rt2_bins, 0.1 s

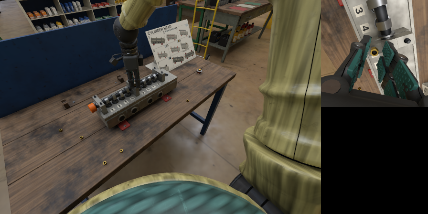R 661 -120 178, 1 0 -100, 97 -25 1, 24. Base. Camera 124 -31 571, 63 -26 -73, -38 -92 0

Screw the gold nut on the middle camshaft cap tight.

0 128 128 128 128 128 167 200 128 128 128
